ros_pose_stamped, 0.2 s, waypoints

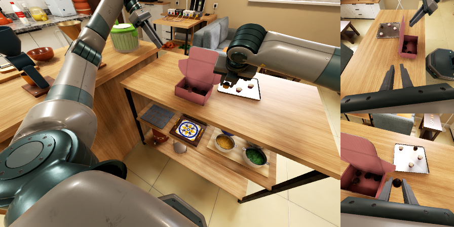R 663 86 124, 59 7 -80, 13 -99 1, 32. L 678 469 214, 20 -58 -79, -94 -33 0, 20. Base. Camera 122 45 442, 57 37 -74, 54 -84 0
right_pose: {position: {x: 0.6632, y: 0.0862, z: 0.1236}, orientation: {x: -0.947, y: -0.061, z: -0.314, w: 0.016}}
right_gripper: {position: 0.0317}
left_pose: {position: {x: 0.6784, y: 0.4695, z: 0.2142}, orientation: {x: 0.771, y: -0.547, z: 0.266, w: 0.189}}
left_gripper: {position: 0.0202}
base: {forward: 0.0000, left: 0.0000, turn_left: 0.000}

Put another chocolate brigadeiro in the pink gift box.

right_pose: {position: {x: 0.6475, y: 0.1494, z: 0.1197}, orientation: {x: -0.953, y: -0.036, z: -0.299, w: 0.008}}
right_gripper: {position: 0.0305}
left_pose: {position: {x: 0.6783, y: 0.4701, z: 0.2144}, orientation: {x: 0.773, y: -0.543, z: 0.267, w: 0.188}}
base: {forward: 0.0000, left: 0.0006, turn_left: 0.000}
